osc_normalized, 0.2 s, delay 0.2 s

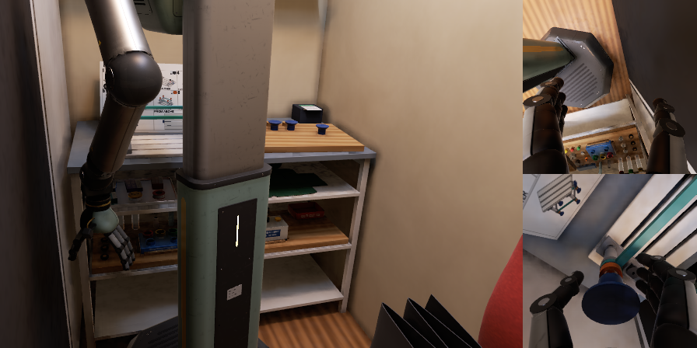R 615 -35 959, 1 0 -100, -92 -40 0, 79, tips 0 -49 145, 23 47 147, 0 48 147, -23 48 147. L 75 252 670, 0 2 -100, 66 75 1, 126, tips 0 76 145, 23 -74 147, 0 -74 147, -23 -74 147. Base. Camera -929 575 1301, 71 -61 -35, -63 -78 6

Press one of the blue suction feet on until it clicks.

[-0.002, 0.005, -0.032, 0.000, 0.000, 0.000, -0.26, 0.000, 0.000, 0.000, 0.000, 0.000, 0.000, 0.000, 0.000, 0.000, 0.000, 0.000, 0.000, 0.000, 0.000, 0.000, 0.000, 0.000, 0.000, -1.00, 0.000, 0.000, 0.000, 0.000, 0.000, 0.000, 0.000, 0.000, 0.000, 0.000, 0.000, 0.000, 0.000, 0.000, 0.000]
